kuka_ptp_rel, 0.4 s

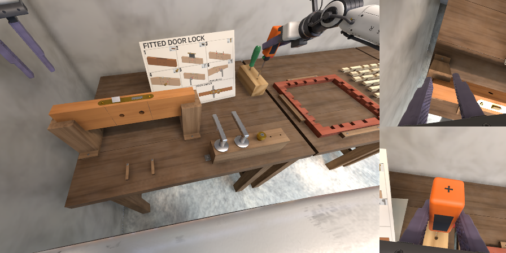R joints 96 57 -97 64 -91 40 7, 731 -469 232, 77 3 -64, 4 -100 -1, 42. L joints 123 34 -122 56 119 -95 43, 571 337 298, 0 0 -100, 46 -89 0, 38. Torso joints 358. Base. Head -10 53. Camera 143 -13 519, 59 -10 -80, -17 -99 0

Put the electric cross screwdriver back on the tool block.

R: PTP_REL {A1 -1.50, A2 -0.03, A3 -0.19, A4 0.15, A5 -0.34, A6 -1.49, A7 -0.30}
R: GRIP(31.9)
